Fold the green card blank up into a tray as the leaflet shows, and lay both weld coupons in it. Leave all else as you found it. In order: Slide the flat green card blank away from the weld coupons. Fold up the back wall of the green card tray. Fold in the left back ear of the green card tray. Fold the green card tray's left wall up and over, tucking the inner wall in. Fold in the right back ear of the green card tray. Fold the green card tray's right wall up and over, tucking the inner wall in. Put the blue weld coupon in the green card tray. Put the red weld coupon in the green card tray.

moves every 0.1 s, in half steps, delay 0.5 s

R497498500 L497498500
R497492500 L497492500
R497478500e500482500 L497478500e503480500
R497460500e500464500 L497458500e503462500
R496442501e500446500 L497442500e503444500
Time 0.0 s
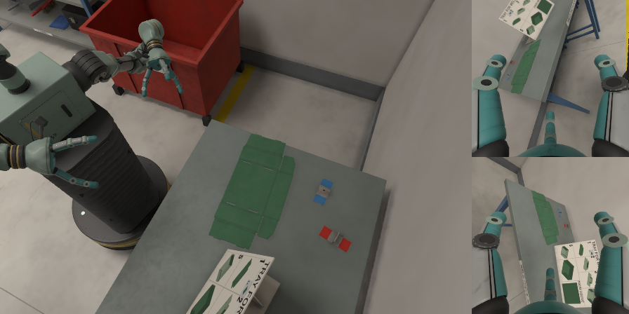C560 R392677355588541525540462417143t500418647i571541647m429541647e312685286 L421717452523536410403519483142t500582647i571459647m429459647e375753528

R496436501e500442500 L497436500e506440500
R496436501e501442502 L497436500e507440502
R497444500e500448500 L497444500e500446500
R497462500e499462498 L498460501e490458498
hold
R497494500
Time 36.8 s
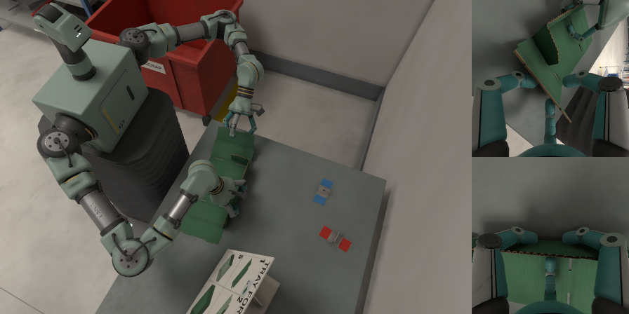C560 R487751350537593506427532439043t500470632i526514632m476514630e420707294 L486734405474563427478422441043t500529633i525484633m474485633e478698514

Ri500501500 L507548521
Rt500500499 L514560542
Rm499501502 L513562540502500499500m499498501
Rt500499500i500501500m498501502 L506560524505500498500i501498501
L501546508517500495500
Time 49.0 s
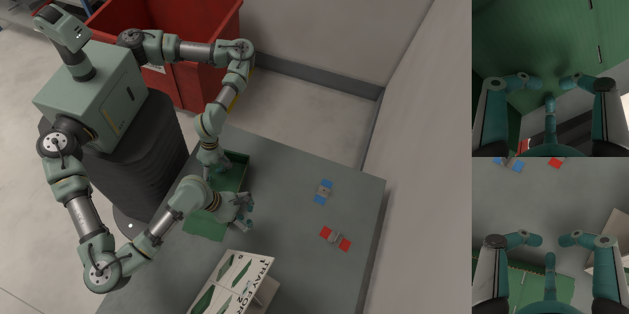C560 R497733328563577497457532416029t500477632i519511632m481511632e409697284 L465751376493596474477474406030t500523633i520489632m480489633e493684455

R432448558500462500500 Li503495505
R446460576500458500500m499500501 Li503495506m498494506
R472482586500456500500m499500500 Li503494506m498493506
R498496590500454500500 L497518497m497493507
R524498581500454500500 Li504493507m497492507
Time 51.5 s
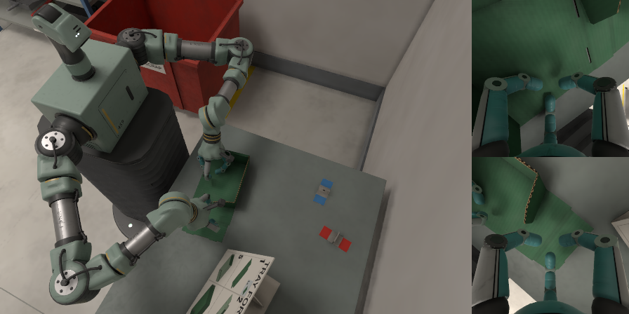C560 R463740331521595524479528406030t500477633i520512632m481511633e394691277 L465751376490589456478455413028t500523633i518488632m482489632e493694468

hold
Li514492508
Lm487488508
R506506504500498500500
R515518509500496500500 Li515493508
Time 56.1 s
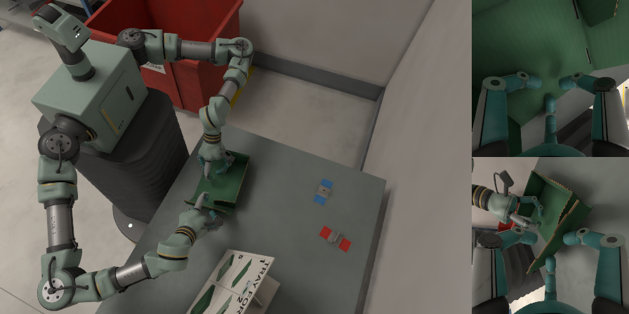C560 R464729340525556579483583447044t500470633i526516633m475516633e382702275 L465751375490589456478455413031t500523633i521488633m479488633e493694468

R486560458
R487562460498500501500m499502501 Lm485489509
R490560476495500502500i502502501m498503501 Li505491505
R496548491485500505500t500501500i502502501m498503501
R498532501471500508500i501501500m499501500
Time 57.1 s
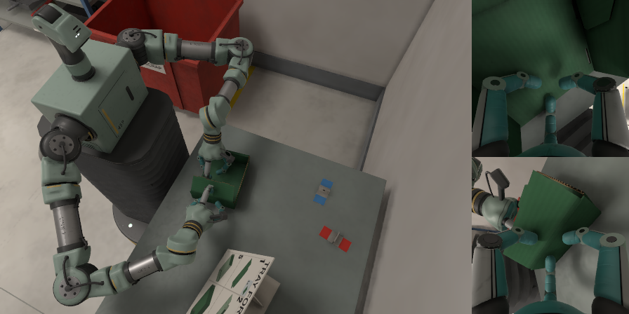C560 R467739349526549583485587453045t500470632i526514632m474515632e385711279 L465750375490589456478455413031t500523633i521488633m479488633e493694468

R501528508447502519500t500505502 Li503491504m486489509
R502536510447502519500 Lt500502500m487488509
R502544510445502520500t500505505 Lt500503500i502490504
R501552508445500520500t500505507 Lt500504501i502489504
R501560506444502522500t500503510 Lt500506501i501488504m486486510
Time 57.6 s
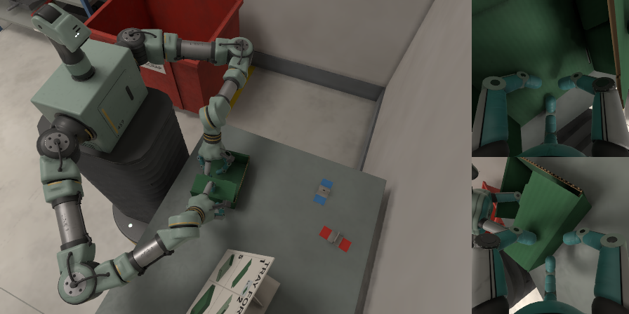C560 R467741349520575563478566428046t500468630i526515632m474515632e393702278 L465751376490589456478455413030t500522633i521489633m479489633e493694468

R501560508446502521500t500500510 Lt500506501i501488504m487485509
R502532504446502517500t500501505 Lt500501500i501489504
R498518501457500512500t500501503 Lt500499500m488486509
R498508501473500508500t500500501 Lm489486509
hold
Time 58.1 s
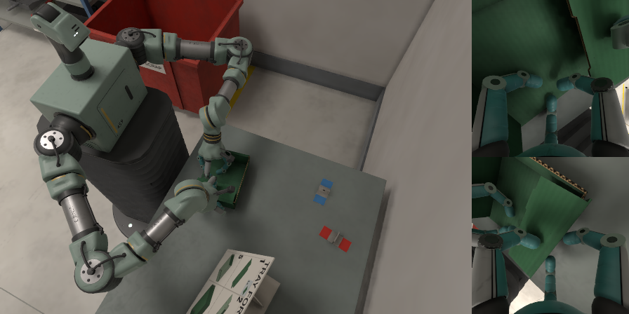C560 R467744350511594533473535410043t500473629i526515632m474515632e407693282 L465751376490589456478455413030t500522632i522489633m480490633e493694468

Rt500499498 Lm489486508
hold
Rt500499497 Li501490503m490486508
hold
Rt500501497
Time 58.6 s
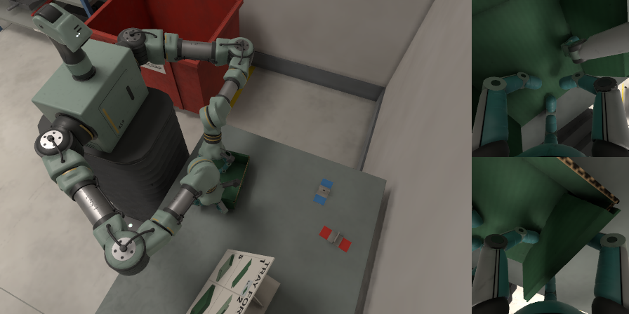C560 R467751350501600503470503405043t500472637i526515632m474515632e424687292 L465750375489589456478455414031t500524633i520488633m479489633e493694467

Lm491486508
Rt500503498i499499500m501499500 Lm491485507
Rt500499499i496497500m504497500 Li501491502
R498496501502500499500
R498496501504500498500i496498500m504498500 Lm492486507
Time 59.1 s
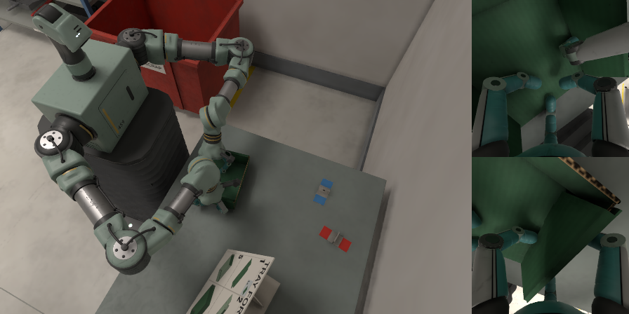C560 R467751350501600502470502405045t500469634i526515632m474515632e424687293 L465750375490589456478455414031t500523633i520488633m479489633e493694468

Ri500500501m504498500 Li500492502
R500496500t500501500m504497500
R500496500503500501500i501500500m504497500 Lm492486507
Rm505497500 Li499492502
R500498500502500499500m505497499
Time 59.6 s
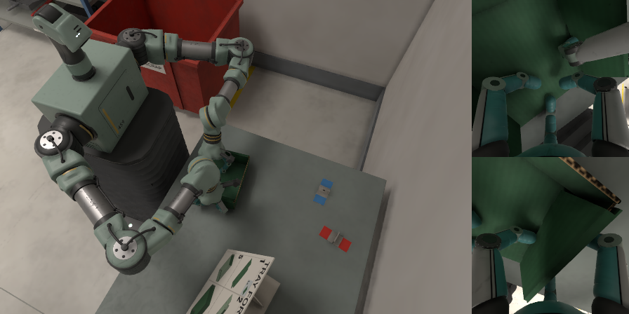C560 R467751350501600503470503405042t500467633i523513633m477513633e424687293 L465750375489589456478455414032t500523633i521488633m479489633e493694467

R500498500m505496499 Li499493502m493486507
R500498500502500499500m505496499
R500498500502500499500m505496499 Li498493502
R500498500m506495498
R500496500502500499500m506495498
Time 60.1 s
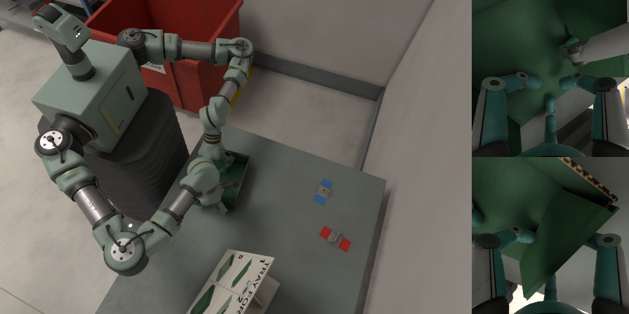C560 R467751350501600505470505405041t500466634i523513633m480512634e423687292 L465750375489589456478455414032t500523633i521488633m479488633e493694467

R500496500502500499500m506495498
Rm506495498 Li498494502m494486506
R500496500502500499500m506494498
Rm506494498 Li497494502
R500496500502500499500m506494498
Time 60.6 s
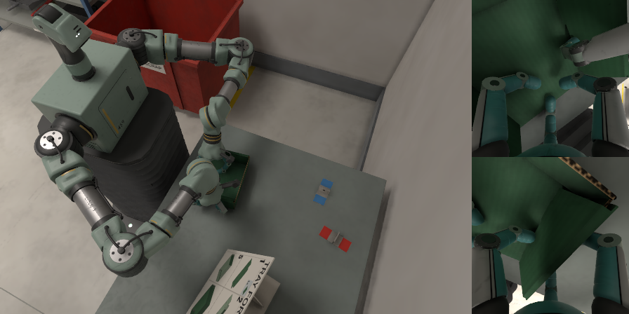C560 R467751349502600506470506405039t500466634i523513633m483512634e423687291 L465750375489589456478455413032t500523633i521488633m479488633e493694467

R500496500502500499500m507493498 Lm495486506
Rm507493497
R500496500502500499500m507493497 Li497495502
Rm508492496
Lm496486506
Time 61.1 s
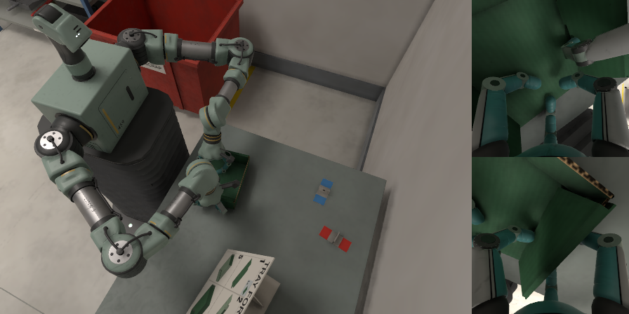C560 R467751349502600507470507405037t500465635i523513633m487511635e422688291 L465750375490589456478455413032t500523633i521488633m479488633e493694467

Rt500508497i494497497m508492492
Rt500515494i486492492m515487485
Rt500521490i480488486m521483477 Li499495502
Rt500520489i483490488m520483478
Rt500518488i490493493m515485483
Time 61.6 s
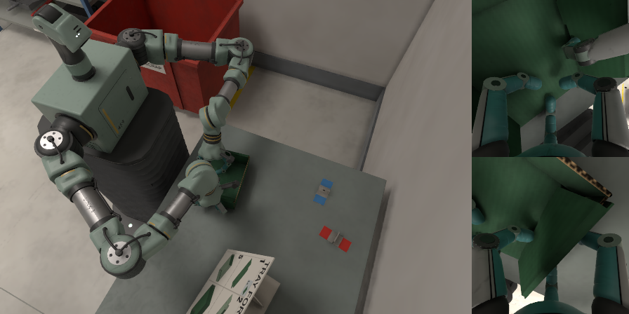C560 R467750349502600508470508405036t500464635i523513633m490510636e421688290 L465751375490589456478455413031t500523633i519488633m479489633e493694467

Rt500519488i486492493m517484485 Lm496486507
Rt500517490i485493492m517485486
R501490506t500511495i484493490m517485484 Li501497503
R501492508t500512494i482492488m517485482 Li501497503
R501492508504498498500t500511494i481492486m517485480 Li501497503
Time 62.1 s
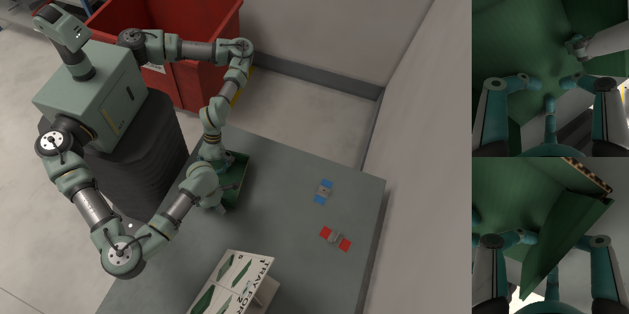C560 R467752348502600507470507405016t500473634i512507626m499506630e421688290 L465751375490589456478455413030t500523633i519488632m479488633e493694468

Rt500512494i480491486 Li502498503
R501494506t500512493i480491485m518484478 Li502498504
R501494506504498498500
Rt500513492i479490484m517484480
Rt500513491m517484479 Li503497504m493486508
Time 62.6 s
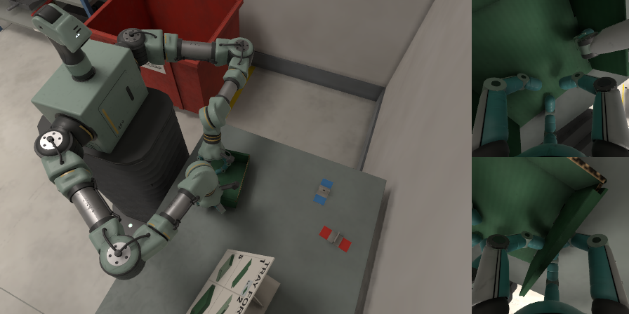C560 R467750348502600507470508405008t500483630i513505630m502504631e421688290 L465751375490589456478455413029t500523633i519487632m481488632e493694468

hold
Rt500514491
Li504497504m492486508
Rt500511493i483491487m515488484
R501500506498498501500t500504497i493496495m506494494 Li505497504
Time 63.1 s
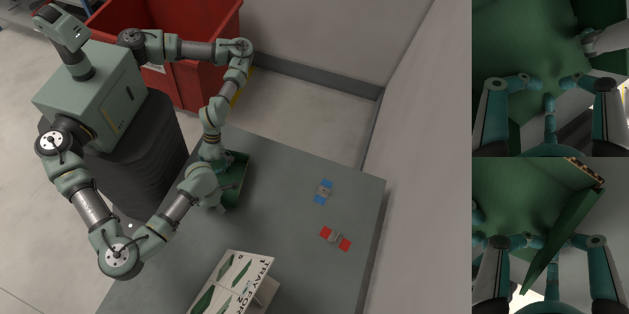C560 R467750348503600509470510405008t500483632i512505632m502505632e420688290 L465751376490589456478455413029t500523633i518489632m481488632e493694468

R501502506495498502500t500499500i500499500m499500500 Lm491486508
R501504506t500498500i501500500m498501500 Li505496504
Rt500496500i503501500m497501500
R499502503t500495499i504501499m497501499 Li506496504m490486508
R498498501503500501500t500491500i508504500m484506499
R497490499506500499500t500495501m478508499 L499524503503500501500m489486508
R497480499510500498500t500499501i505504501m477508499 L500522504504500500500
R497460499512500497500i501502500m489502500 L500522504508498499500i507495505m489485509
R498438501515500495500t500502500i499501500m498499501 L499520507508498499500m489485509
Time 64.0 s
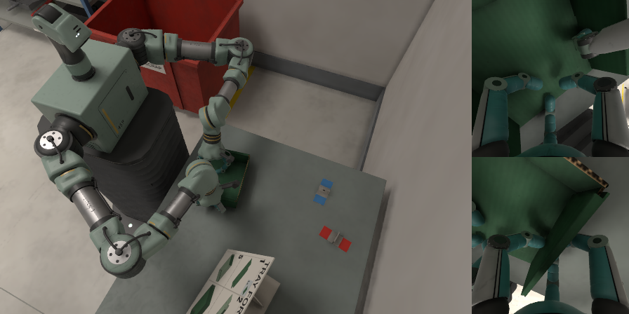C560 R467750349503600507470507405012t500482632i513507632m500507633e422687291 L465751376490589456478455413028t500523633i519489632m482489632e493694468

R500420500519500494500m502497501 L499520507510498498500m488484509
R500418504525500491500 L500520509510498498500
R505440517528500490500 L500518511510498498500i508494505
R509468531531500491500m501499500 L501518513510498498500m487484508
R509500531529500492500 L501518513510500498500i507493504
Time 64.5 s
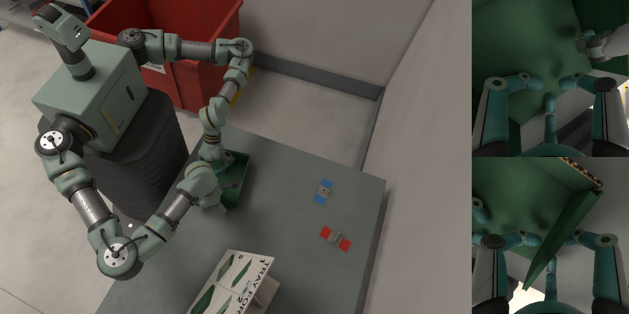C560 R467748349503599512471512405034t500476633i521511632m477515632e419687289 L465751376490590458479457412028t500523633i518490632m481489632e493693467

R504516520525500493500 L502518514510500498500i507493504m487483508
R501530508517500495500 L502516514510498498500
R499536503 L500514515512498497500m488482507
R499530503 L499508513514498498500
R500526504i501501502m500502502 L499498512518500496500i504494503
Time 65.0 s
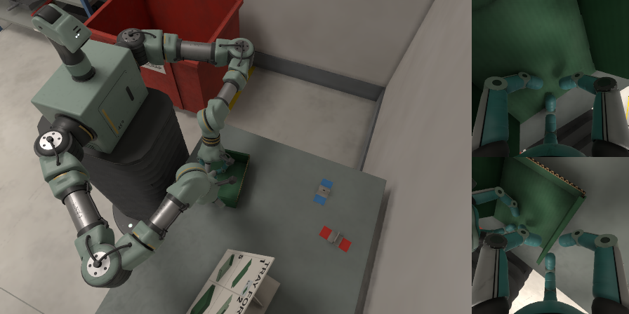C560 R468734351510595529472530409031t500477632i520512632m479512632e414685285 L465751376492593464479463409029t500523633i520490633m481490633e493690463

Ri501503503 L501466513518500496500i502494502m490484506
Ri501504505m499505505 L503436512515500495500m491488505
Ri502505505m499506506 L502434510510500498500i497502498m496492502
Ri502506506 L501456506i495505497m507511496
Ri503506506m499507507 Li495506497m509514494
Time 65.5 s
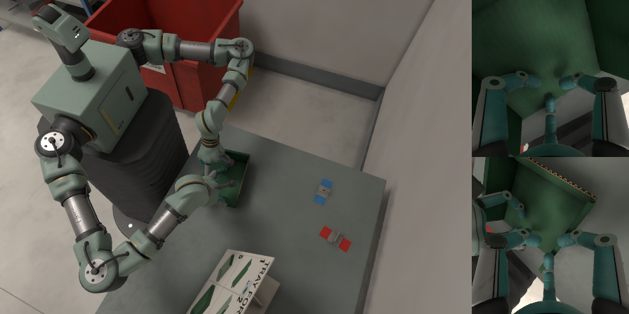C560 R469737353513591540473542413028t500477632i519509630m480508630e410692283 L465751377494596471479471407033t500523633i523488634m479488634e494687459

Ri503507507m499508507 Lm508514494
Rm499509507 Lm505507496
Ri504507507m499509507
Ri504508507m499510507
Ri505508507m500511507
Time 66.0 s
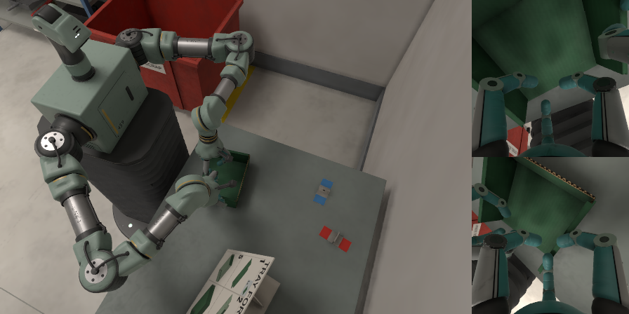C560 R469737353513591540473542413028t500477632i519509630m480507629e410692283 L465742379496598481479481404044t500523633i523485635m471474639e494677455

L503500503
Rm500512506
Ri506508506m499512506
Rm499513506
Ri506508506
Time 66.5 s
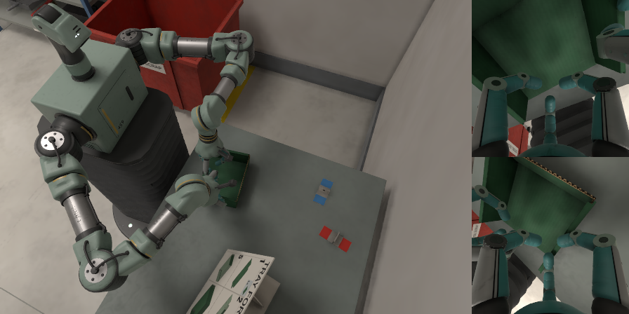C560 R469737353513591540473542413028t500477632i518510631m480508631e410692283 L465742379496598482479481404031t500523633i520489633m480488633e493677455

Ri507508506
R500516504i507508506m499513506 L500478500
R500490504m499514506 L502436499496500502500
R499464492502500499500i507508506 L513410514493502499500
R498444466499502494500i507506505 L538416542487502495500
R498436435498502486500i502500500m498504501 L561444574483504490500
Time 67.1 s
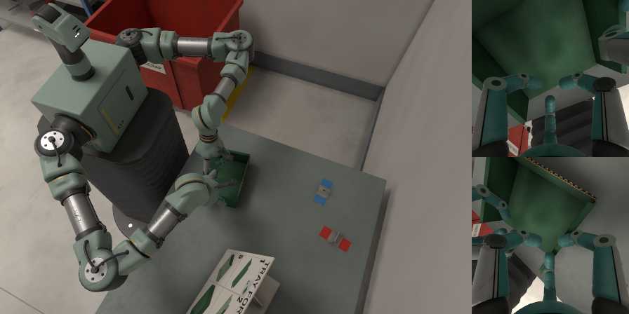C560 R469737354513591540473542413029t500477632i519511632m480510632e410691283 L466742380496598482479481404030t500523633i520489633m480488633e494677455

R496444410496504480500i496494496m500493496 L573466592480504489500
R495460398495504478500i495493495m501490495 L577476597479504487500
R498470390495506478500m501490496 L581480596479504487500
R499476387495506478500 L583482595479504487500
R499476387495506478500i499499499 L585482594479504487500
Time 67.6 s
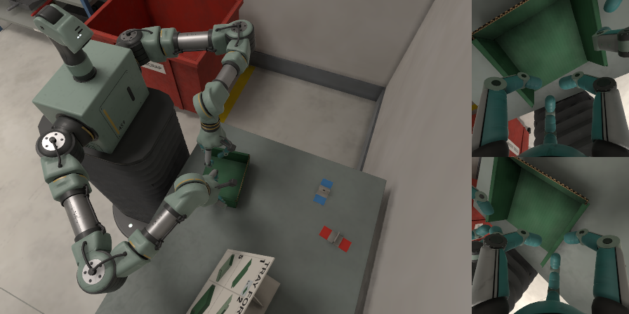C560 R469731350514591540473542413041t500477632i525519638m480523638e409689283 L470729383497597477478477405030t500523633i520489633m480488633e493670460

R497478403494504481500 L583482595481504486500
R498484440496502486500 L583482595481504486500
L568484581484502489500
L545490552489502494500
L519496524
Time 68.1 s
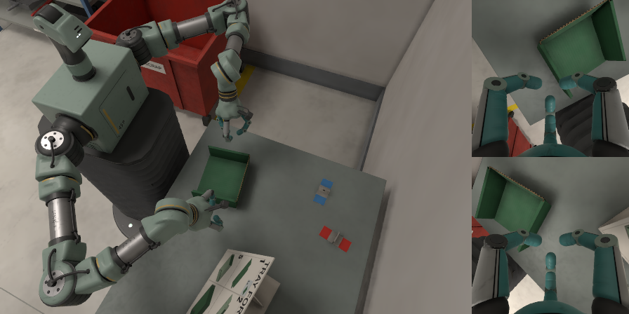C560 R470723328530588536477543413031t500477632i521512633m480512633e392684275 L487724402505592462472465411030t500523633i520489633m480488633e490671492

L504498505499500498500
L497498499
hold
hold
hold
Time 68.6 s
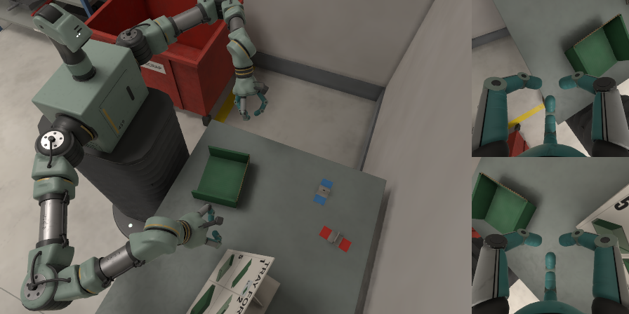C560 R470721318537587534479543412031t500477632i520512633m480512633e383684273 L502721419510587451468457416030t500523633i520489633m480488633e479675515

hold
R496496502 L496498502
L496498500
hold
hold
hold
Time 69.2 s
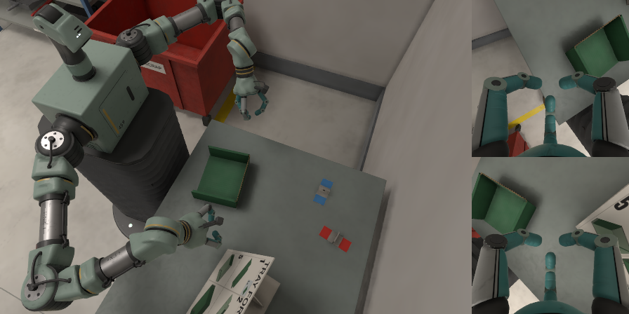C560 R470721317537587534479543412031t500477632i520512633m480512633e383684273 L502721419511587451467457416030t500523633i520489633m480488633e479675515

hold
B500500506
B500499518
B500497534
B499496548
B499495560
B499495569
B500494576
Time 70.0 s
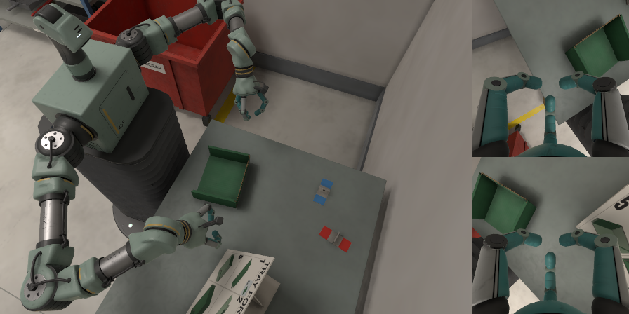C560 R470721318537587534479543412031t500477632i520512633m480512633e384684273 L501721419511587452468457416030t500523633i520489633m480488633e478675516

B500494580
B500494581
B499494578
B499494572
B499495564
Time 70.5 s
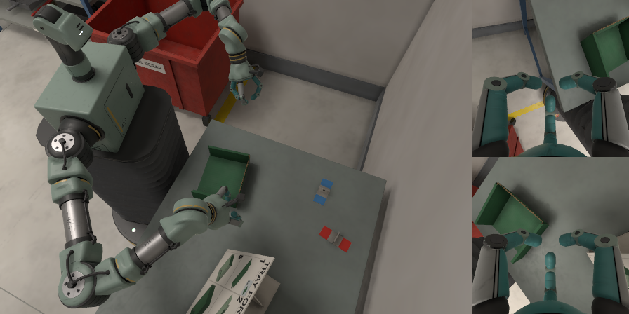C560 R485721334530587540494543410031t500477632i520512633m480512633e407684275 L498721439519587454483457411030t500523633i520489633m480488633e459675530

B500496553
B500497539
B500498524
hold
hold
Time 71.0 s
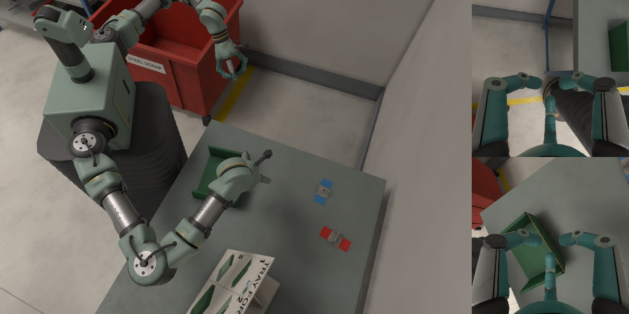C560 R502721364518587546519543412031t500477632i520512633m480512633e443684286 L487721468531587461507457410030t500523633i520489633m480488633e425675546

L496496499
hold
hold
hold
R523508479494514501500t500495500i504502500m495502499
